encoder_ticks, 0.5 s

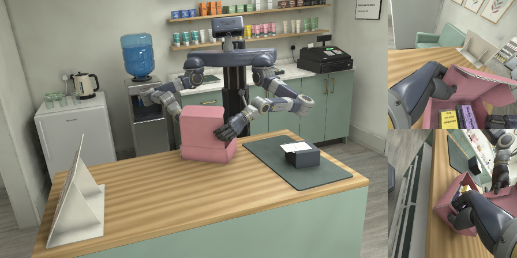R joints 49 76 -82 93 98 -65 -60, 492 -111 918, 25 2 -97, -7 100 1, 3, tips 16 41 121, 20 60 124, 4 59 123, -13 57 121, -28 59 110. L joints 48 68 -76 88 82 -36 57, 614 72 1017, 9 -88 -47, -99 -11 2, 4, tips 15 -42 122, 21 -60 125, 4 -63 124, -12 -65 121, -27 -68 109. Torso joints 529. Base. Camera 1919 464 1555, -87 -34 -35, -33 94 -8
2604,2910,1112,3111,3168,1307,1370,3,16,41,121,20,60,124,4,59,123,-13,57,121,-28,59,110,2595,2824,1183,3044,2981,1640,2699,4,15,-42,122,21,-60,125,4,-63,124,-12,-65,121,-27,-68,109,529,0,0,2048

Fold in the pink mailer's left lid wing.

2601,2903,1101,3104,3160,1309,1368,0,20,70,106,20,41,116,5,52,120,-12,54,119,-28,59,110,2610,2821,1187,3043,2996,1625,2682,10,14,-40,122,21,-64,125,4,-67,124,-13,-69,121,-27,-71,109,529,0,0,2048
